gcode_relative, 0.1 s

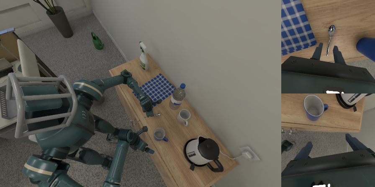R 463 27 978, 48 1 -88, 80 -43 43, 110. L 442 284 870, 19 10 -98, 40 -92 -1, 35. Camera 494 -89 1855, -16 46 -88, 96 27 -3

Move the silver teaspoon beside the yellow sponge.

T1 G91 G1 X1.8 Y1.2 Z-1.9 A5.1 B-1.7 C-7.7 S110.0
